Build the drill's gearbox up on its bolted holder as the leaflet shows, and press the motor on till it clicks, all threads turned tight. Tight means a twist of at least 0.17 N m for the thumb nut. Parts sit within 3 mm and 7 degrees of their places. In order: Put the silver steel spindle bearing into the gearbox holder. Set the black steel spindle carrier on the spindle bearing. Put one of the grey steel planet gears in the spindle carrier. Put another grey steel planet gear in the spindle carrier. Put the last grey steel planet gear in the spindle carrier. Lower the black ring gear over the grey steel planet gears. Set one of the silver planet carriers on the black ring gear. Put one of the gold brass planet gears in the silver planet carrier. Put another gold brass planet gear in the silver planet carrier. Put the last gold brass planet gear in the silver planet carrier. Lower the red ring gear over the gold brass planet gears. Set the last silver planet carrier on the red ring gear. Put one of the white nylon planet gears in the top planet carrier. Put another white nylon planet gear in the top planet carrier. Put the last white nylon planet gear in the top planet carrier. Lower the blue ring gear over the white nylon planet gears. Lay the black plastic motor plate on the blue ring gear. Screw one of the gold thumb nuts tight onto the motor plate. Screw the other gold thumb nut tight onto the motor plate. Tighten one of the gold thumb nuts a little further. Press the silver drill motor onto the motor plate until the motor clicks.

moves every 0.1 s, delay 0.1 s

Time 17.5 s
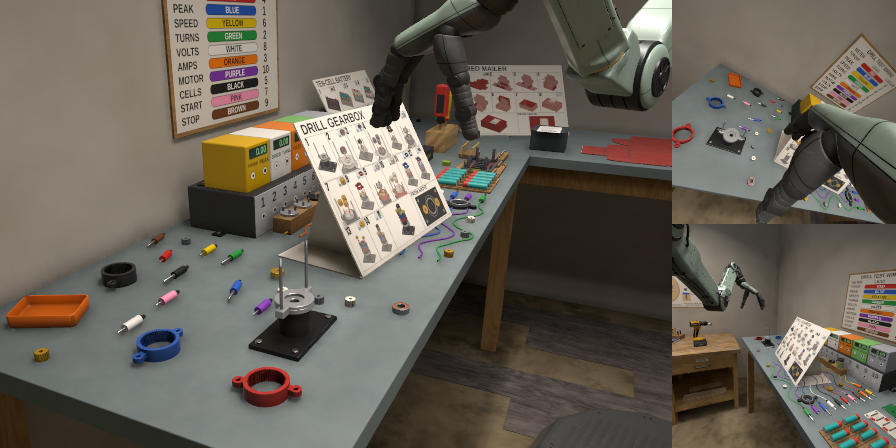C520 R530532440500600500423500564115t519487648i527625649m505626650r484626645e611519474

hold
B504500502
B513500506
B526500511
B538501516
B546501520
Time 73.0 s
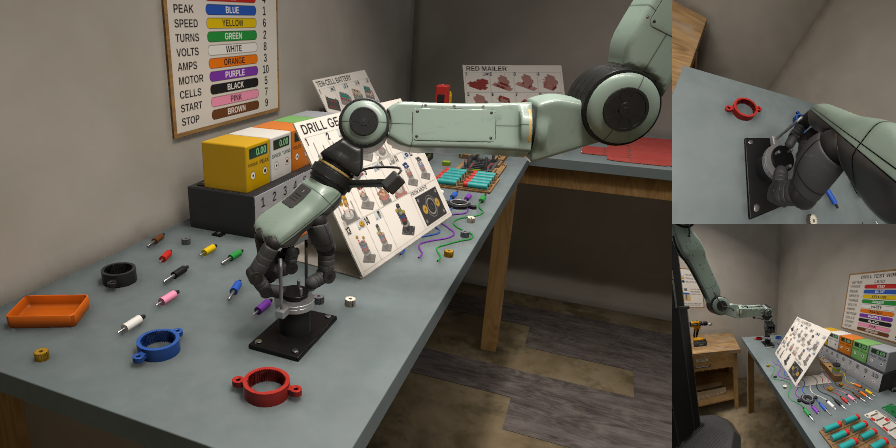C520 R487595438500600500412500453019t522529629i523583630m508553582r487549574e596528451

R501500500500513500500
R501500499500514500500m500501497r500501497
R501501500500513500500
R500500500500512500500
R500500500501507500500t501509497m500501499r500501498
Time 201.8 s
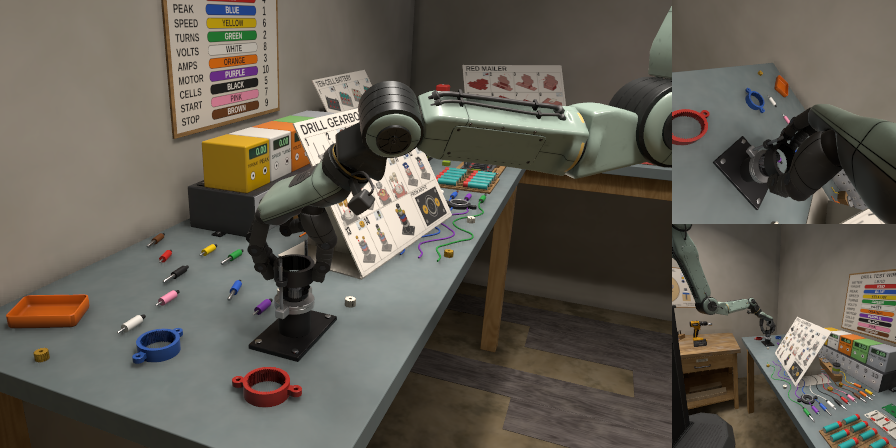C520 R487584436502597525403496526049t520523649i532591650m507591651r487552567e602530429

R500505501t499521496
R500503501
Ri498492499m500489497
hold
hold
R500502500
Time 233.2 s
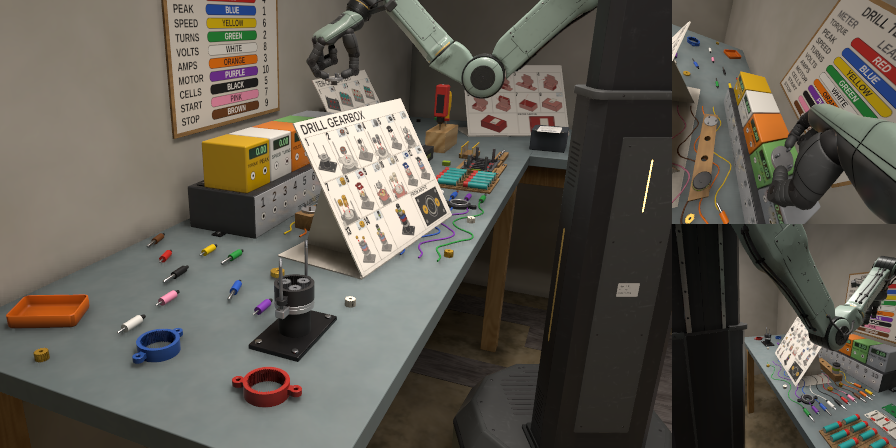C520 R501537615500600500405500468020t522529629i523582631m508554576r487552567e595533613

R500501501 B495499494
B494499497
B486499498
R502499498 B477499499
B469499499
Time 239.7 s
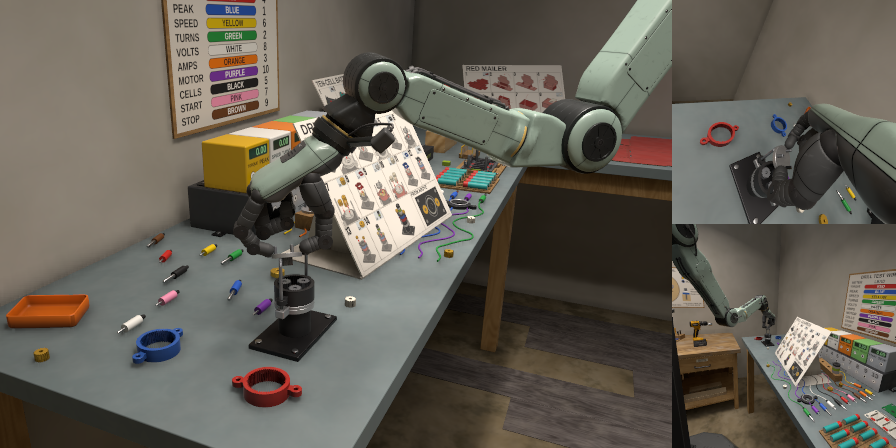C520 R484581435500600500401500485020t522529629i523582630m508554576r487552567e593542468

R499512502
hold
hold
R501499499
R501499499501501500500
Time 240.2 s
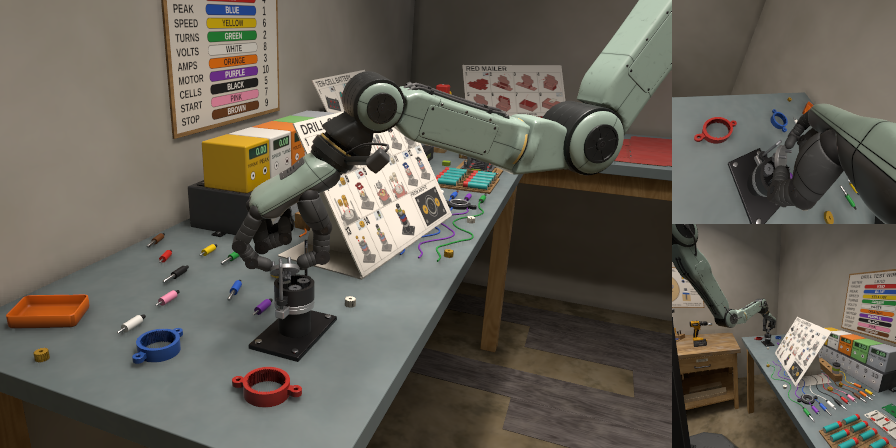C520 R484584435500600500401500486020t522529629i523582630m508554576r487552567e594542468

R501499500503502500500
R501499500505504501500
R501500500506506501500
R502500500507506500500
R502499501508506500500
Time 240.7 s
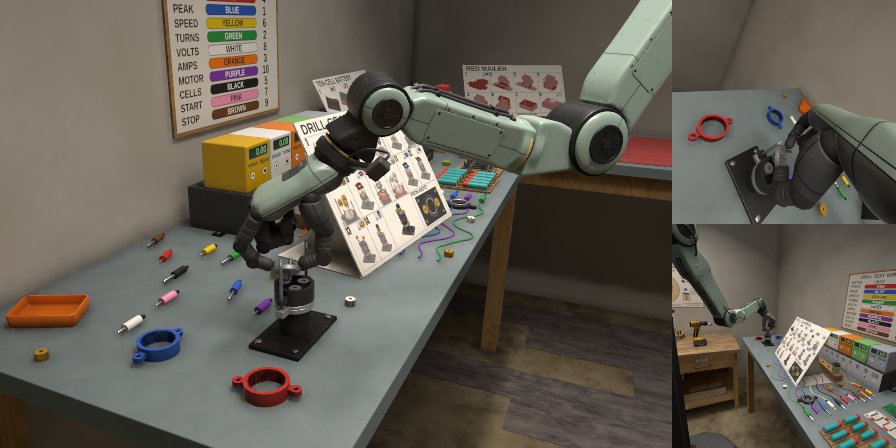C520 R484584435499600508400500493020t522529629i523582630m508554576r487552567e595542466

R502499500509507500500
R502500500509507500500
R502500500508506500500
R502500500508506499500
R501500500508506499500
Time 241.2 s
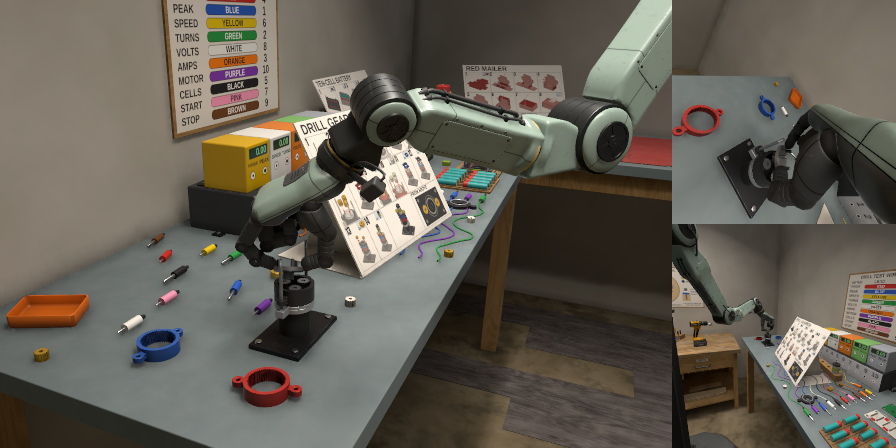C520 R485584436501597523400500506020t522529629i523582630m508554576r487552567e593540460

R501499500508507499500
R501499500508507499500
R502500500508506499500
R502500501508506499500
R502500501508506498500
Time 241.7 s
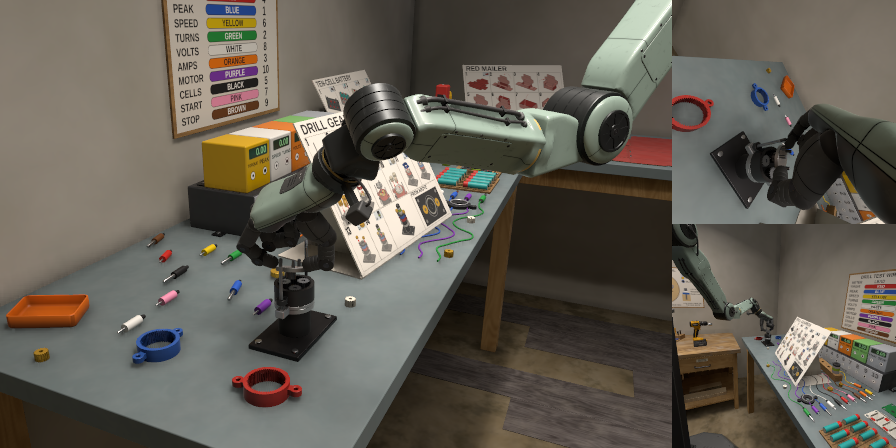C520 R486584437508592539402500520020t522529629i523582630m508554576r487552567e589534453

R501500500508507498500
R501500500508507498500
R501500500508506498500
R500500501506505498500
R500500501505504498500
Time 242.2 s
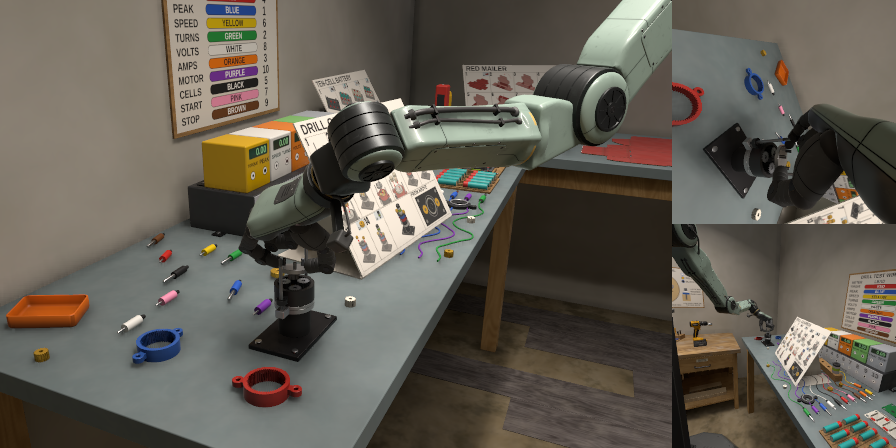C520 R487584438516586549405500531020t522529629i523582630m508554576r487552567e583527447

hold
hold
hold
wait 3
R500499499
hold
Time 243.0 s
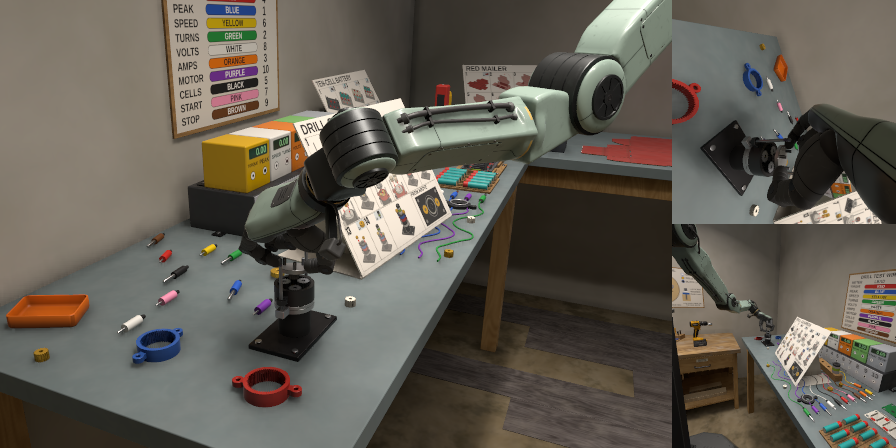C520 R487584438518584552406500533020t522529629i523582630m508554576r487552567e581523445

R500499500
hold
hold
R500504501
R501508502
R501508502
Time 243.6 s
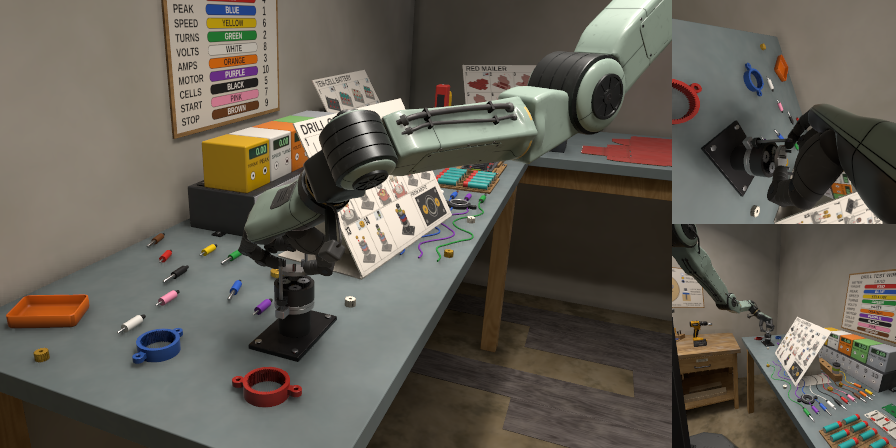C520 R487586438518584552406500533020t522529629i523582630m508554576r487552567e581523445

R501506500
R500505499
R500505499
R500503499
hold
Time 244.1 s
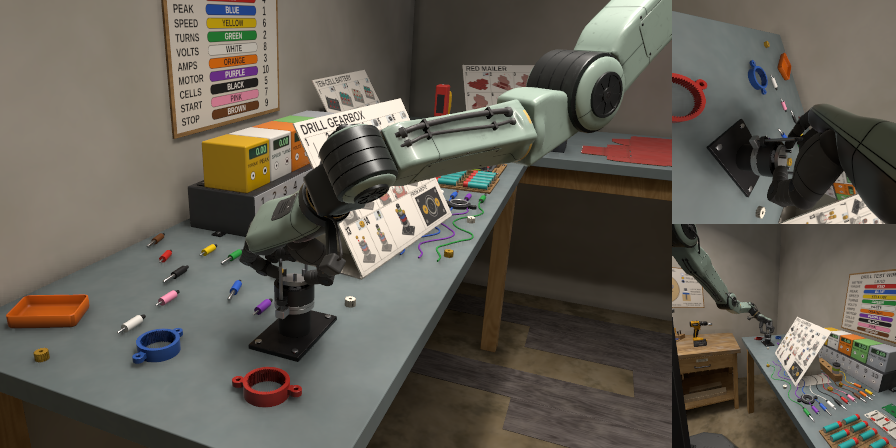C520 R487589438518584552406500533020t522529629i523582630m508554576r487552567e580522444

hold
hold
Rt501505499i501495498
Rt499500500i500499500
Rt500499500i500501500
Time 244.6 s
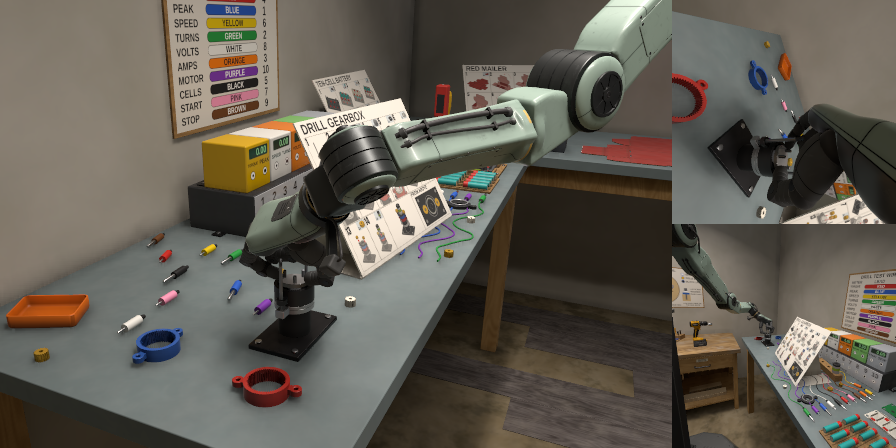C520 R487589438518584552406500533020t523529630i523582630m508554576r487552567e580522444

hold
Rt500498500i500502500
Rt500496500i499505500m500499505r500498504
Rt500497500i499504500m500498509r500497507
Rt500499499m500498509r500497509
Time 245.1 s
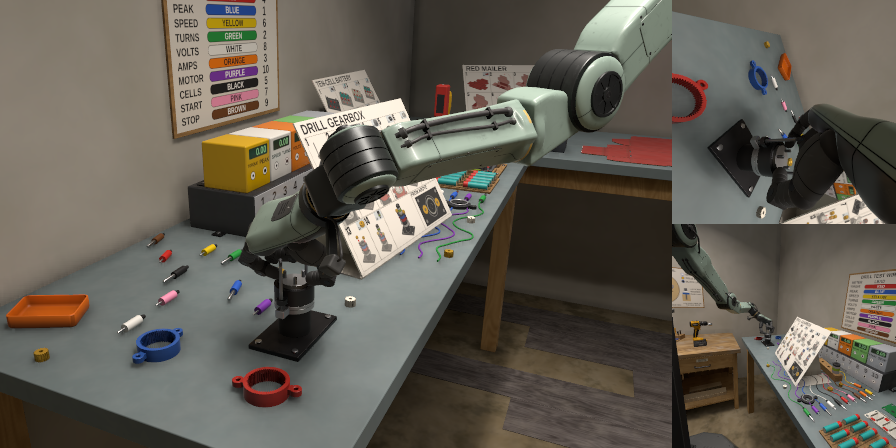C520 R487589438518584552406500533025t522525629i522586631m508553581r487550571e580522444

Rm500500507r500498507
Rm500500505r500500505
R500496500r500500503
R500489500m500500502r500500502
R500481501
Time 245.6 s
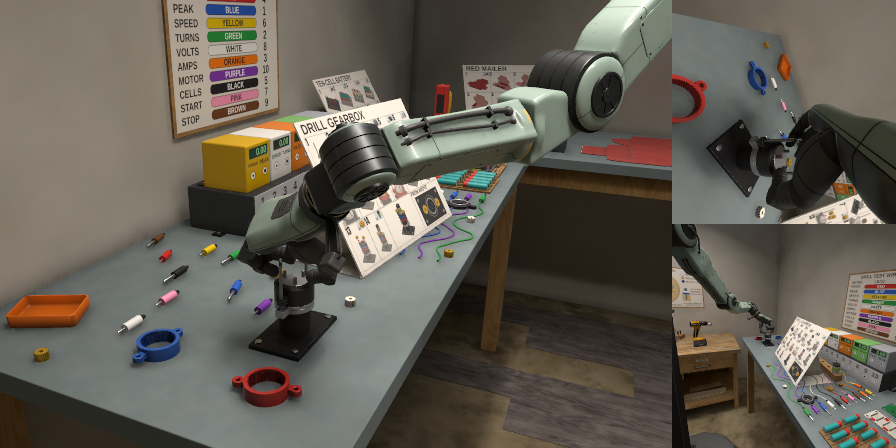C520 R487586438518584551406500533024t522526629i522587631m508552589r487548579e580523445

R500475501
R500471500
R500471500
R500476500
R500482500
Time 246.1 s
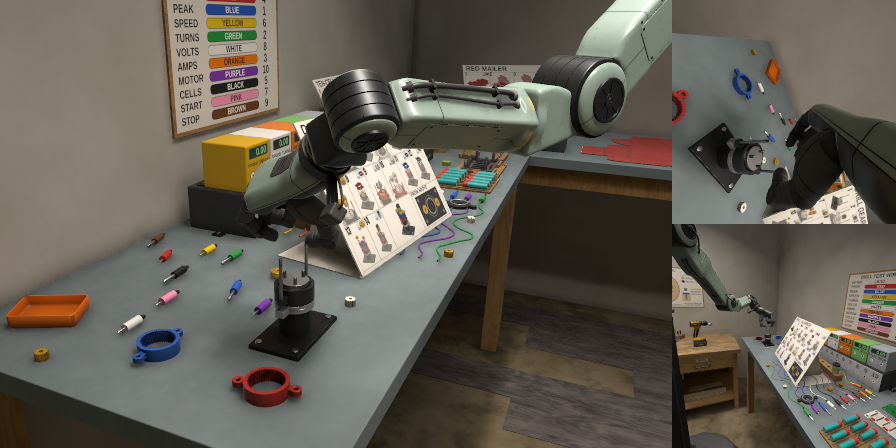C520 R487572438518584551406500533025t522526629i522587631m508553589r487548579e581524445

R500488500
hold
hold
hold
R500499500t500499501i500501502
Rt500494509i498509511
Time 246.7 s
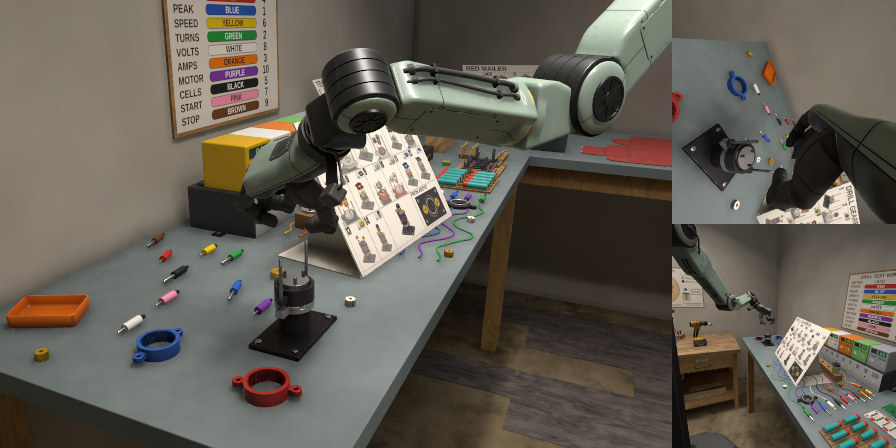C520 R487569438518584552406500533025t522526629i522587631m508553589r487548579e581524445

Rt501480518i497523518
Rt500469518i498530515
Rt498469510i500523507
Rt498481502i501511501
Rt498493499i501507499
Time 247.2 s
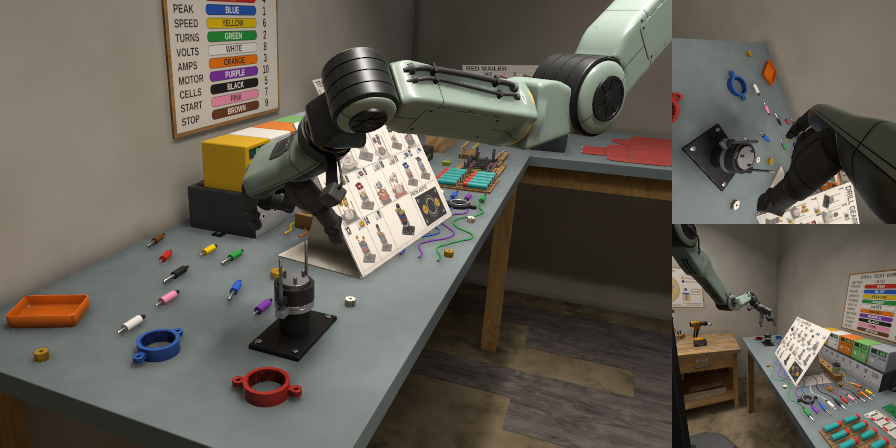C520 R487569438518584552406500533077t521490648i520621649m508553589r487548579e581524445

Rt499497499i500504499
hold
hold
R499491502t499507501i499497501
R498482505t499511501i499494501
R497479509499500500500t500514501i500491501
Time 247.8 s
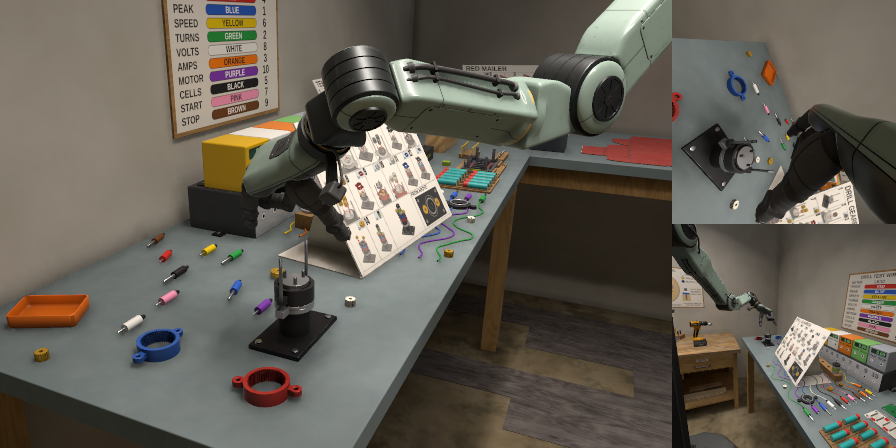C520 R487568439518584552406500533081t520488648i520624649m508553589r487548579e581524445

R495480512t500512500i500490501
R493482515498500501500t500511500i500490500
R493484517t500511500i500490500
R493486519498500500500t500511500i500489500
R492487519498500501500t500512500i500489500
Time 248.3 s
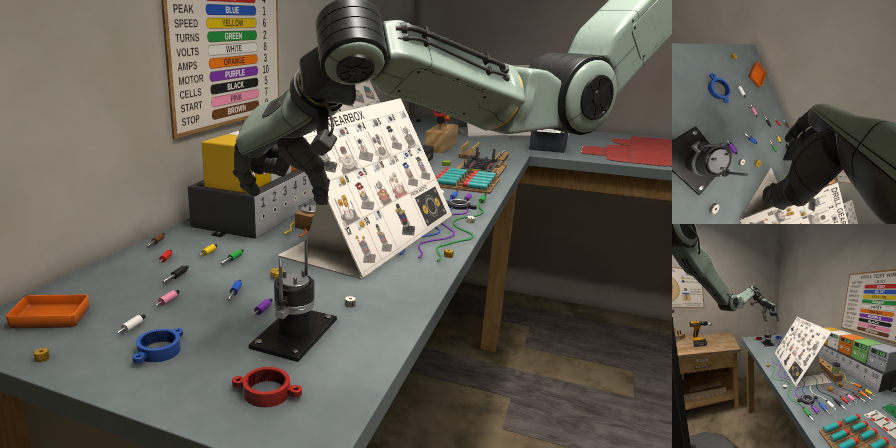C520 R484557445517585549406500533053t520508649i519608650m508553589r487548579e579524449

R492488520498500501500t500510500i500489500
R492490521t500510500i500489500
R492491521498500501500t500508500i500489500
R493492522498500501500t500509500i501489500
R493492523498500501500t500509500i501489500
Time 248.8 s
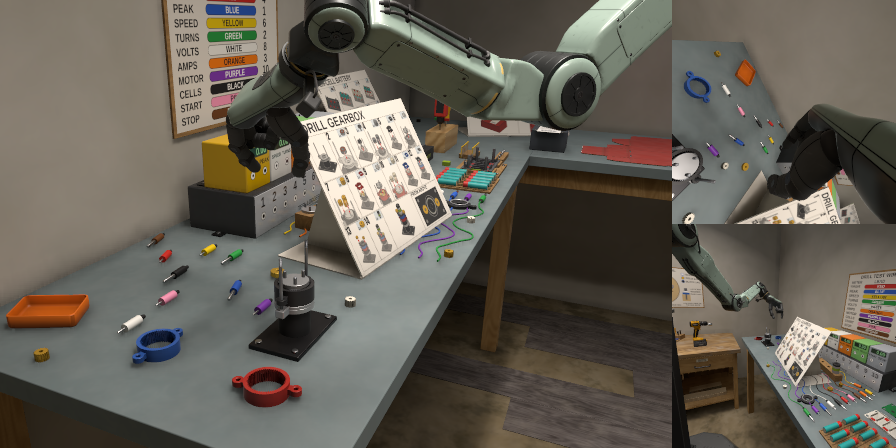C520 R479551456516588546406500533029t520524649i519591650m508553589r487548579e576523455

R493493522498499501500t500501500i500497500
R493493523498499501500t501506499i501492499m500500498r500501498
R494494523497500501500t500501500i500498500m500500501r500500501
R494494523497500501500t500501500m500500501r500500501
R494495523498500501500t500505499i500495499m500500499r500500499
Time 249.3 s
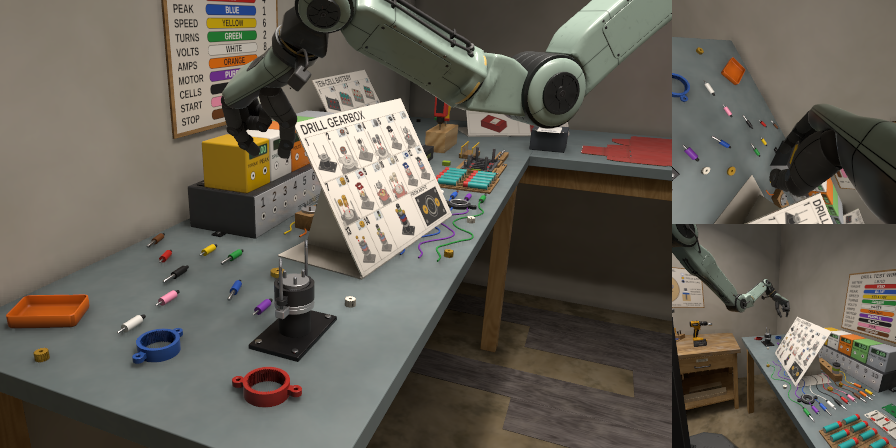C520 R475547469514590542405500532015t520532648i521580650m508552588r487549578e574524462

R494496523498500501500t499500500i500499500m500500501r500500501
R495496524497500501500t500503499i500496499m500500499r500500499
R496496525497500501500t500498501i500502501m500500501r500500501
R496497524498499501500
R496497524498499501500
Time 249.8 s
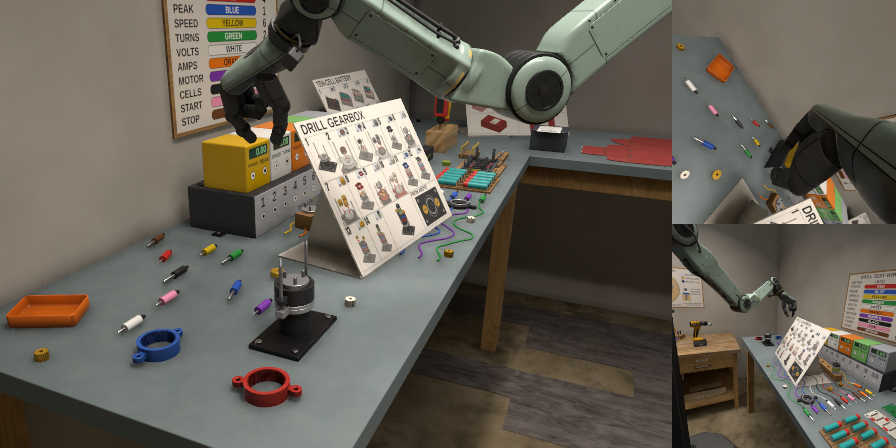C520 R471545483513592537405500532013t520533648i521579650m508552589r487548579e572524471

R497497524497500501500
R497497524497500501500
R498498525497500501500
R499498525497500501500
R499499525498500502500
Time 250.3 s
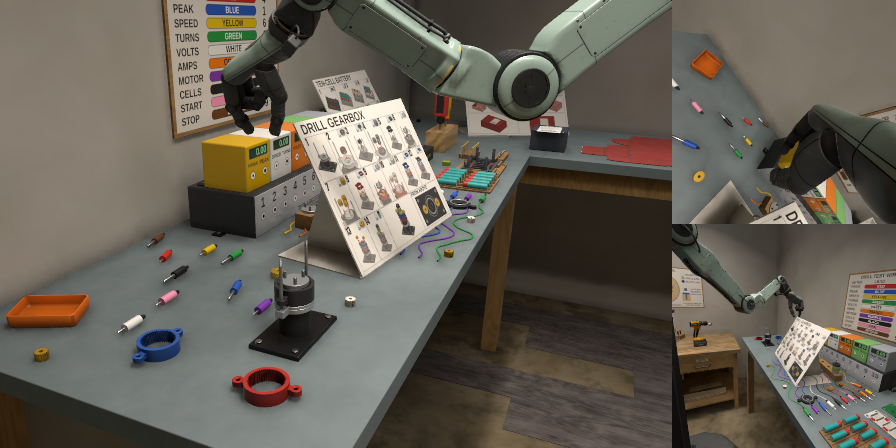C520 R470544497511594532405501531014t520532649i521580650m508552589r487549579e571524479

R499499524498500502500
R500499524497499501500
R501499525497499501500
R501500525497500501500
R502501525497500501500
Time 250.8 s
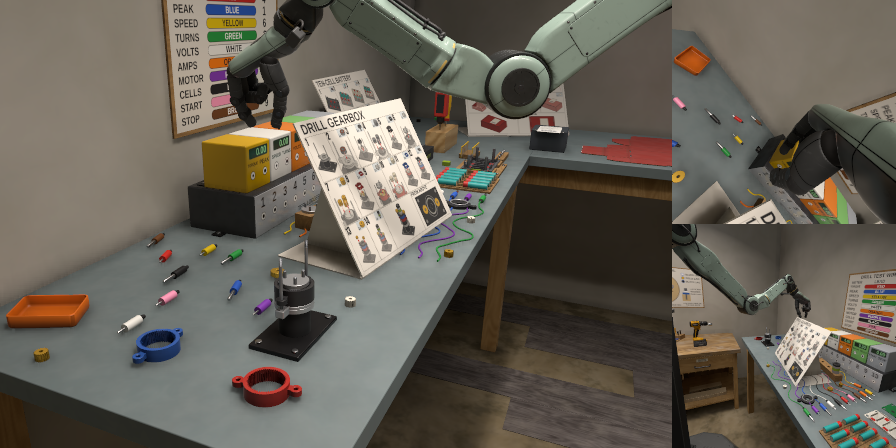C520 R469543509509596527405500530014t520532649i521580650m508552589r487549579e572525486

R502501525497500501500
R503501524497500501500
R504501524497500501500
R504501524497500501500
R505501525497499501500
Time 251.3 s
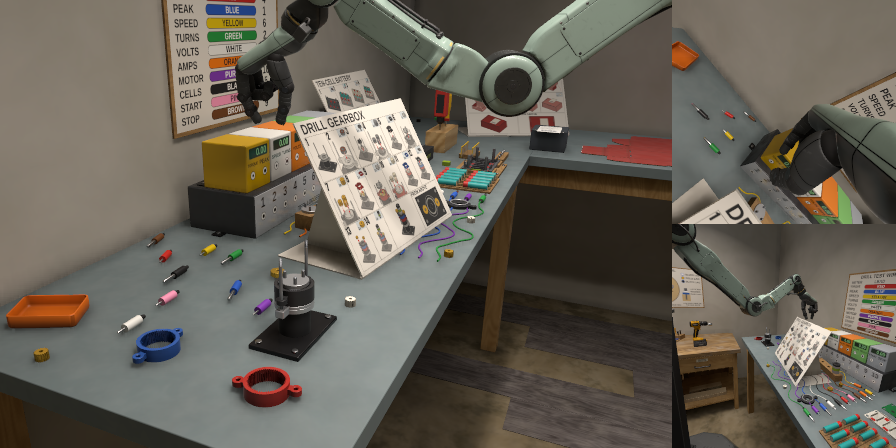C520 R470544524507598521405500530014t520532649i521580650m508552589r487549579e573525496

R505502525497499501500
R506503524497500501500
R507503523498500501500
R507503523497500501500
R507503524497500501500
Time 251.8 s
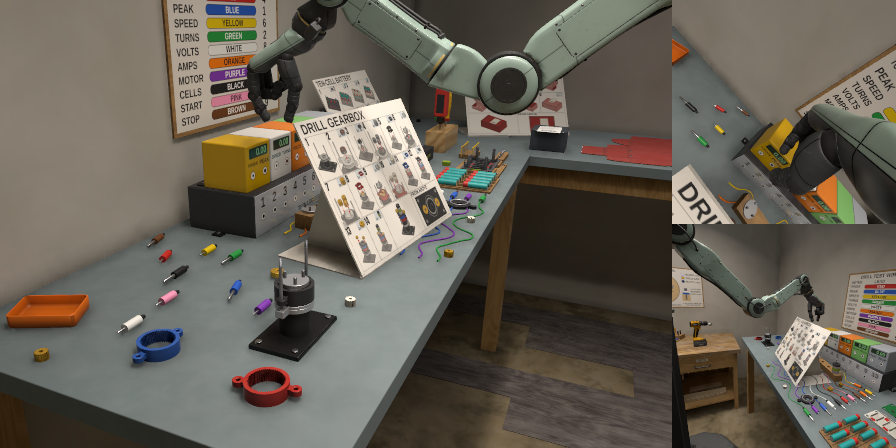C520 R473545536505599516404500529014t520532649i521580650m508552589r487549579e575526503

R508503524497500501500
R509504523497500501500
R509504522497499501500
R510504522497499501500
R511504522498500501500
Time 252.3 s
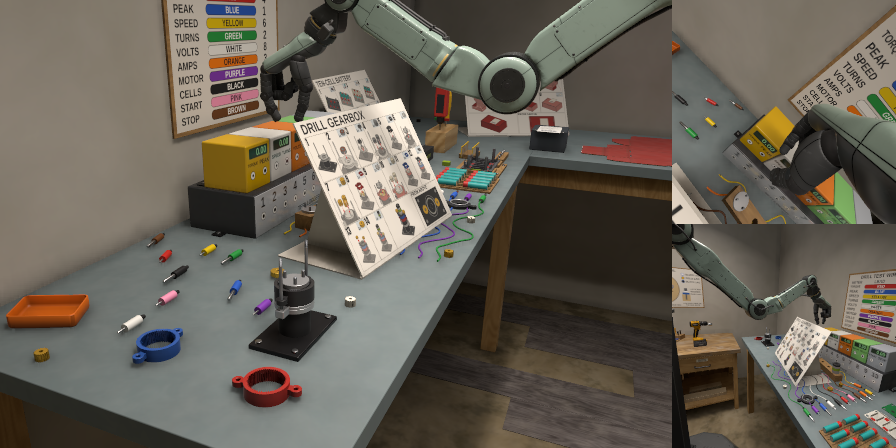C520 R477547548503599510404500528014t520532649i521580650m508552589r487549579e578527511

R511505522497500501500
R511505522497500501500
R512506521497500501500
R512506520497500501500
R513506520498500501500
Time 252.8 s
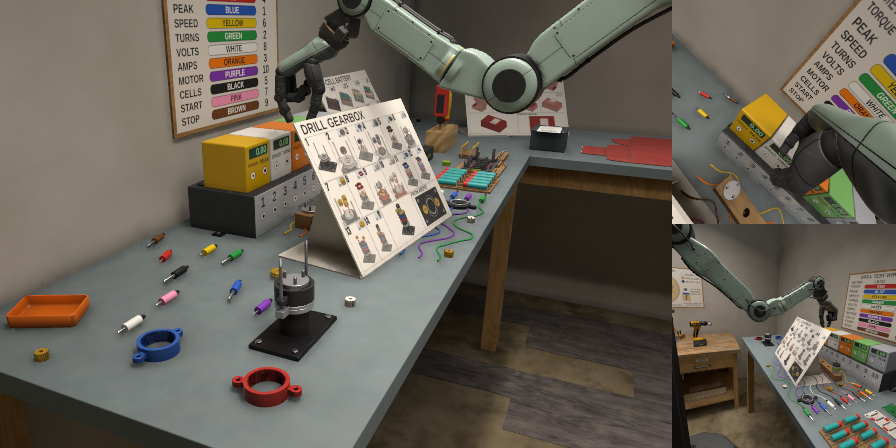C520 R483550560501600505404500528014t520532649i521580650m508552589r487549579e583528518

R513506520498500501500
R513506520497499501500
R513507520497499501500
R514507519497500501500
R515508518
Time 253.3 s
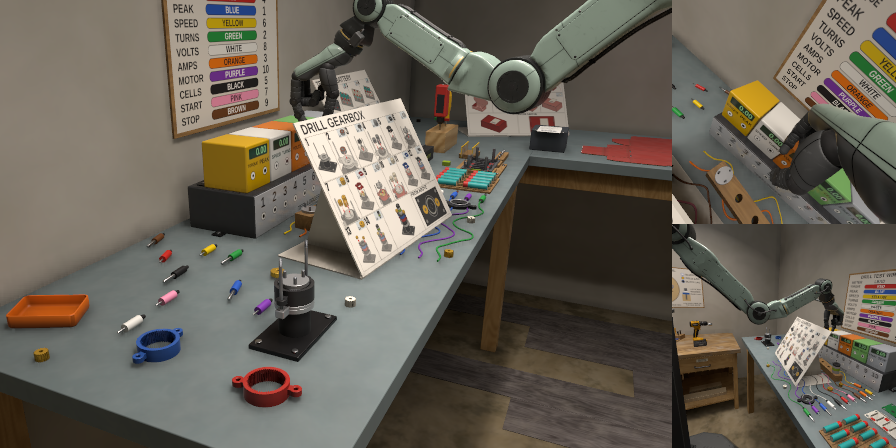C520 R490554571500600500404500527014t520532649i521580650m508552589r487549579e588529524

R515508518498500500500
R514508517497500500500
R508504510
hold
R500500500
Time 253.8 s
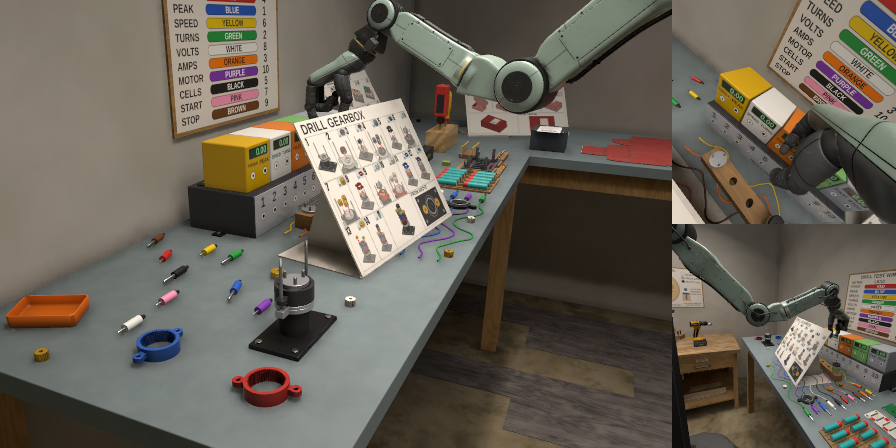C520 R497558580499600495404500527014t520532649i521580650m508552589r487549579e592530529

hold
R501501501
R507504507499500501500
R513508514498500501500
R516510517497499501500
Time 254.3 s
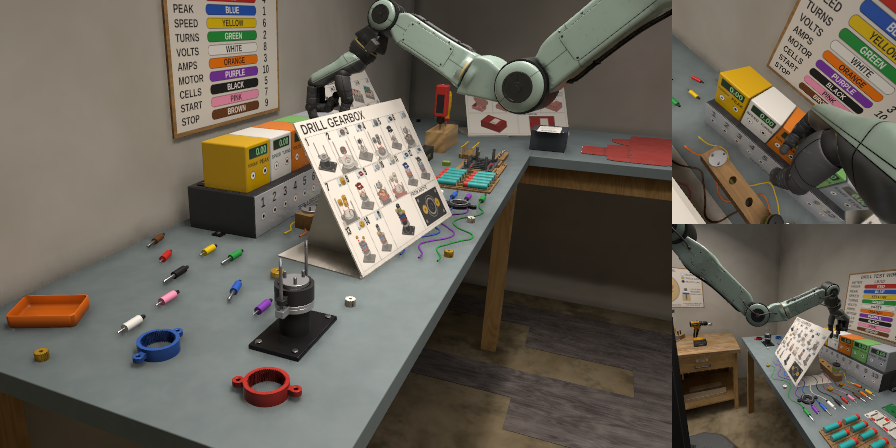C520 R498558581499600495404500527014t520532649i521580650m508552589r487549579e593530529

R515510517
R515510516498500501500
R516510515497500501500
R516510515
R516511516498500500500
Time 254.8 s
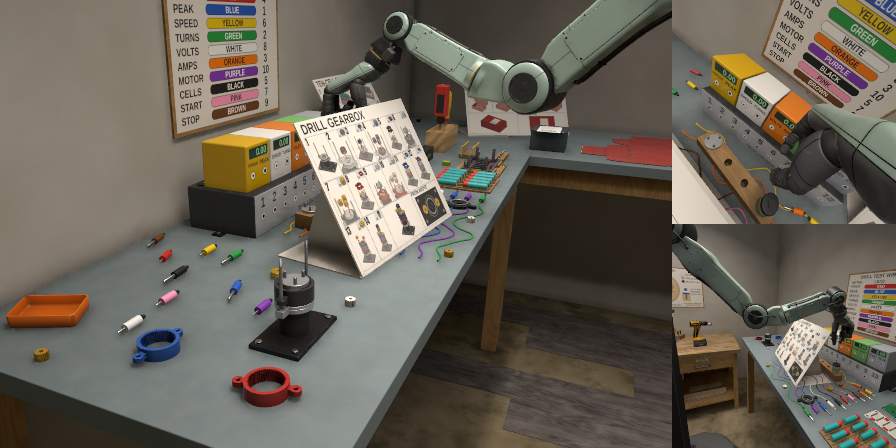C520 R507564590497599490404500526014t520532649i521580650m508552589r487549579e598531534

R516513515498500500500
R515512514498500501500
R515513513498500501500
R515514513498500501500
R515515513498500500500
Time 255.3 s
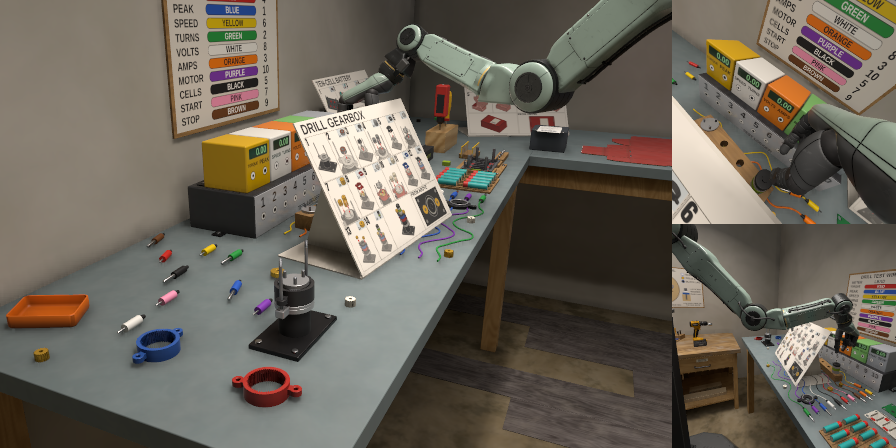C520 R515571598496599486403500526014t520532649i521580650m508552589r487549579e603531538

R514515512498500500500
R514516511
R514517510499499501500
R513518510498500501500
R512518509
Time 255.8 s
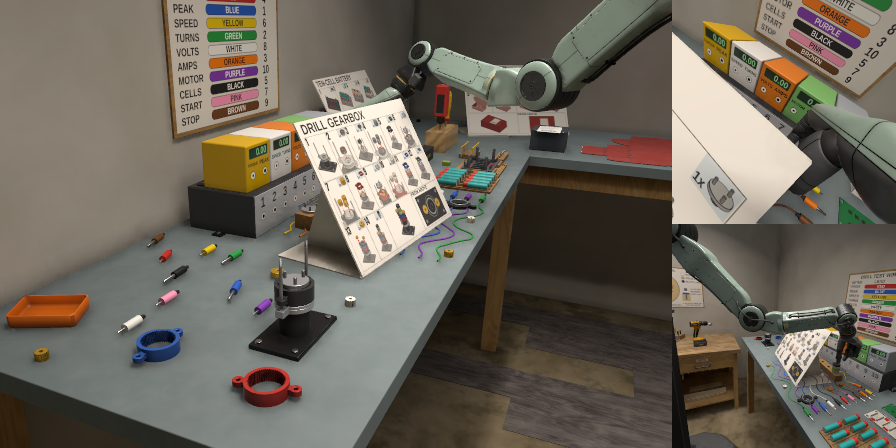C520 R523580605495598483403500525014t520532649i521580650m508552589r487549580e607530542

R511520508499500500500
R509522506
R507522505
R506522504500500500500
R504521503
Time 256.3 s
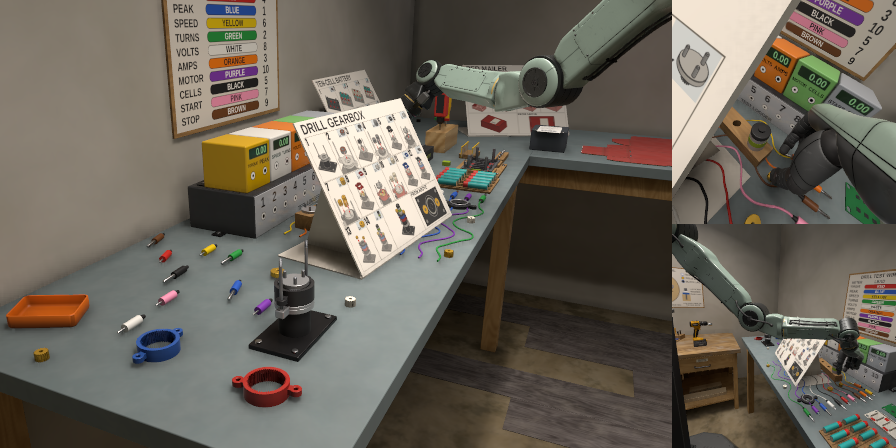C520 R529593609495598480403500525014t520532649i521580650m508552589r487549580e609529546

R502518502
R501510501500500500500
hold
hold
R500500499
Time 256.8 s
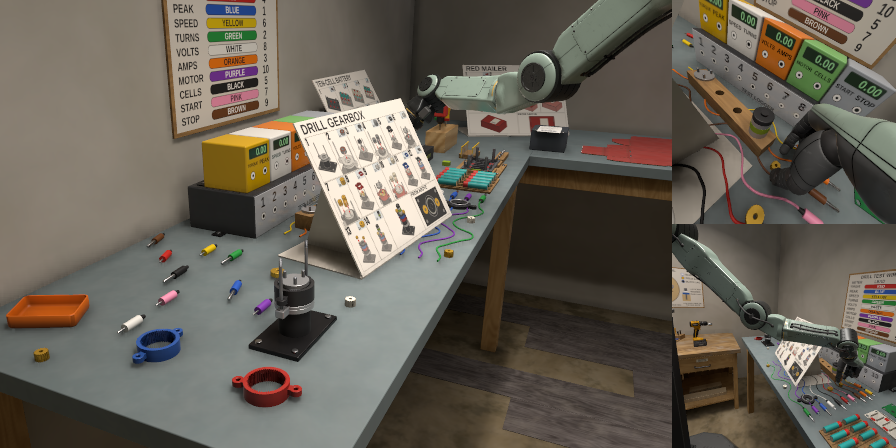C520 R530599610495598480403500525014t520532649i521580650m508552589r487549580e609527547

hold
hold
R498505500
R497510500
R498511500
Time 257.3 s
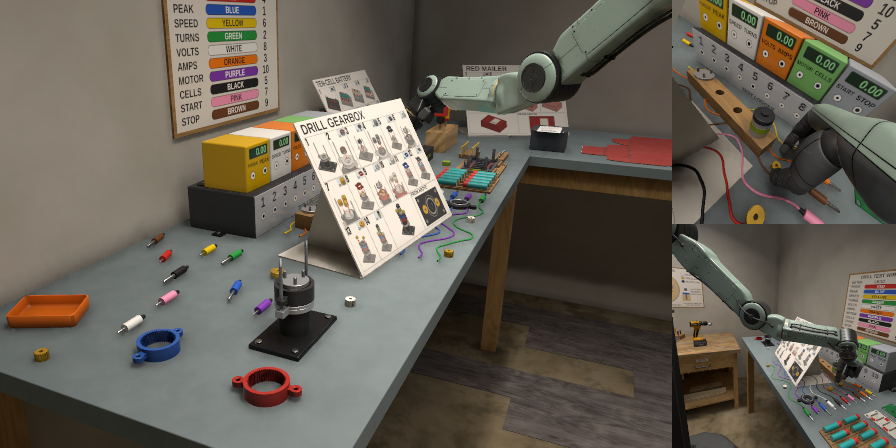C520 R530601609495598480403500525014t520532649i521580650m508552589r487549580e608526548

R499510501500500501500
R500510500
R501509500
R500505500
hold
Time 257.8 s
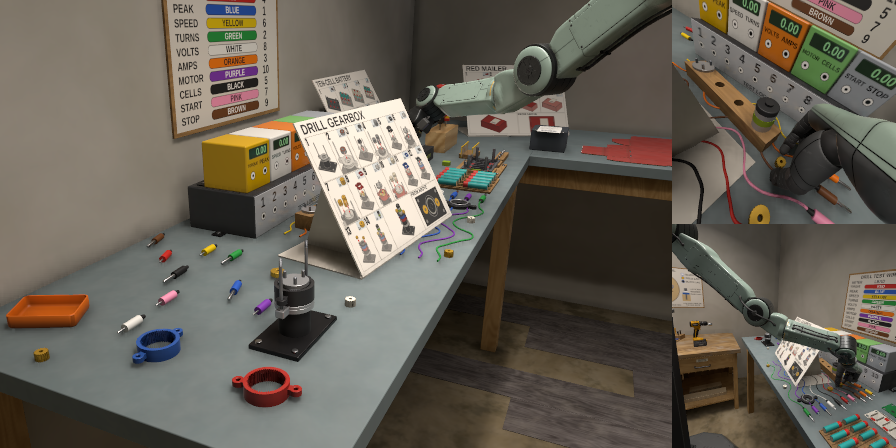C520 R529606609495598480403500525014t520532649i521580650m508552589r487549580e607524550

hold
Rt500504500i500497500
Rt499507500i500494500
Ri500494500
Rt499507500i500494500
R500502500t500506500i501494500
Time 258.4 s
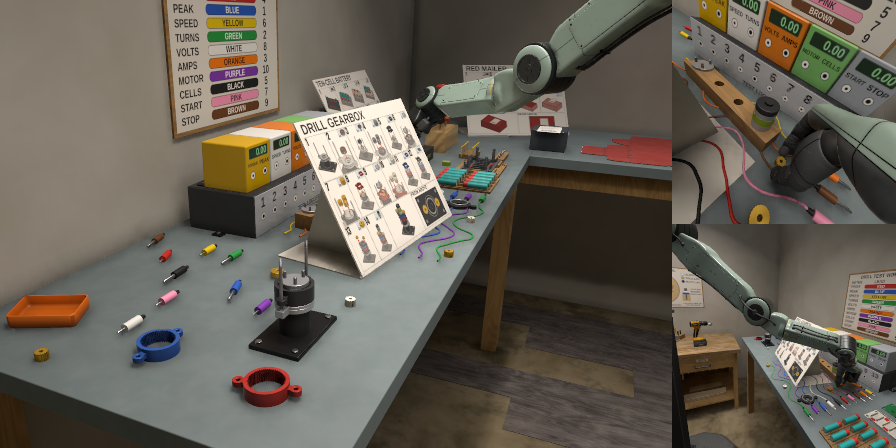C520 R529606610495598480403500525008t520536649i521575651m508552589r487549580e607523550

Rt500507500i501494500
Rt500508499i501493500
Rt500506498i501496498
Rt500506498i501495498m500500497r500500497
Rm500500496r500500496
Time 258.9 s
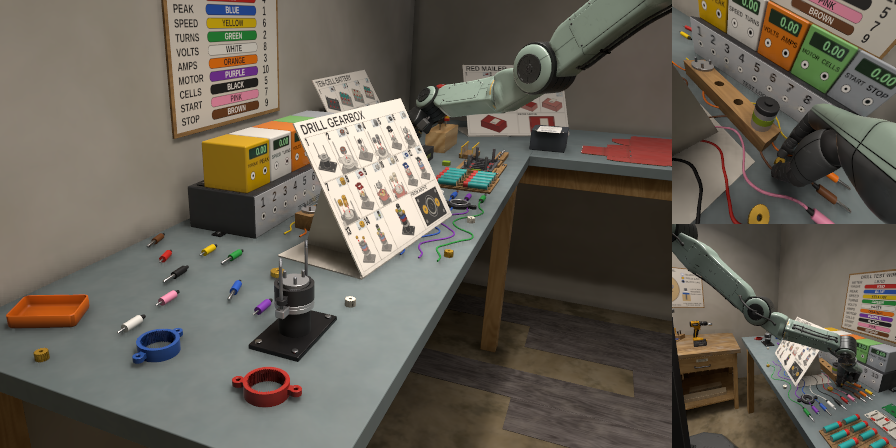C520 R529606610495598480403500525002t520540650i521570652m508552589r487549580e607523550

R500501499t500506498
R500497499m500500496r500501497
R500492500
R500488501
R500486499
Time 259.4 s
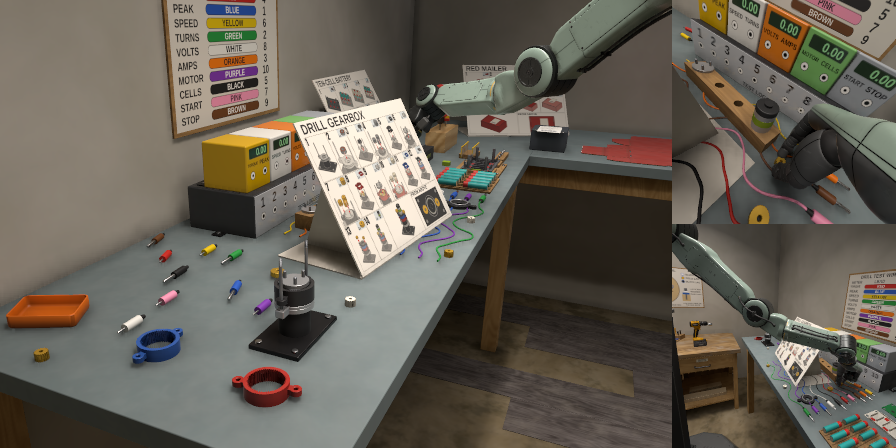C520 R529604610494598480403500525002t519540649i522571651m508553584r487549574e607525549

R497478498
R493470496
R487463491
R481459486
R474459481
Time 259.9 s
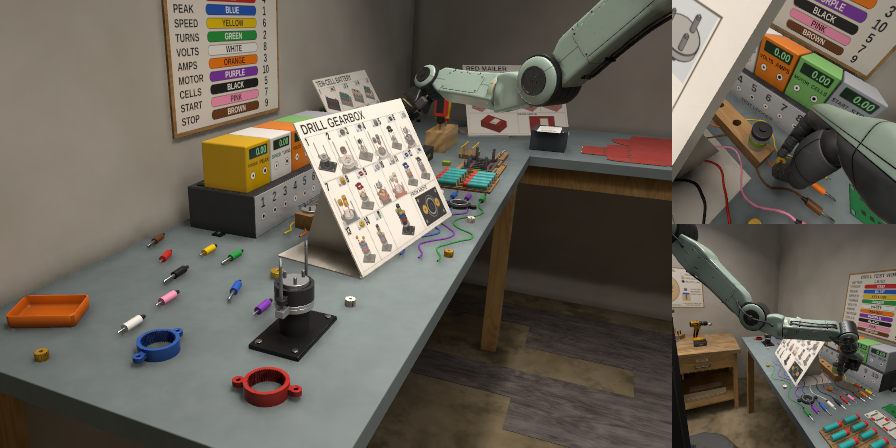C520 R526590607494598480403499525002t519540649i522571651m508553583r487550574e608529545

R470464477499501499500
R467469473
R465471471500501500500
R465474469
R466477467500501500500
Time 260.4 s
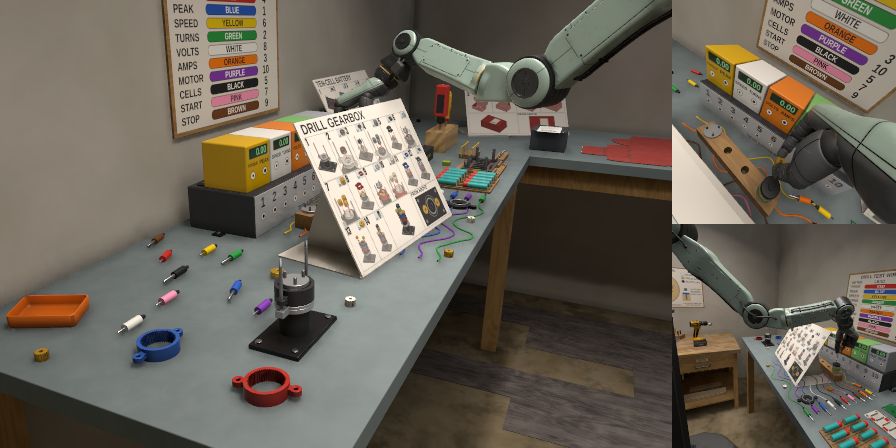C520 R509571594495598480404500527002t519540649i522571651m508553583r487550574e600529538

R466479465
R466480464499501501500
R467483462
R469485460500501500500
R471486458500502500500
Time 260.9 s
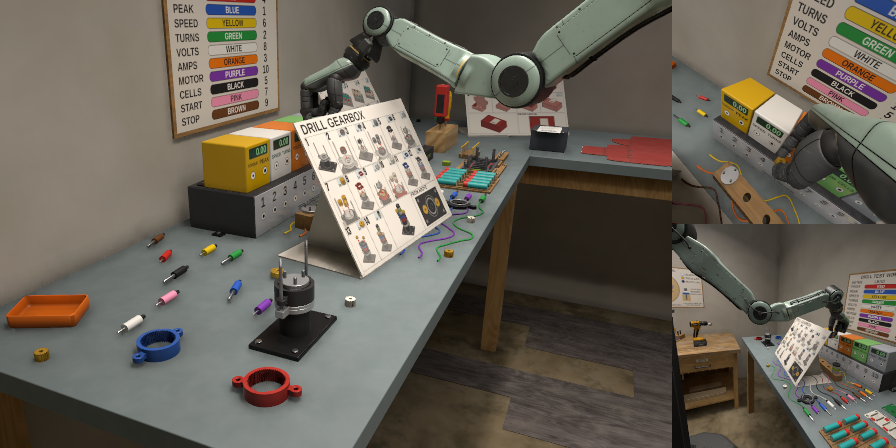C520 R489559572494598480404500529002t519540649i522571651m508553583r487550574e588527528

R473487456t501505499m500500499r500500499
R475489455500501500500
R476490454
R479492452500501501500
R482493451500502501500
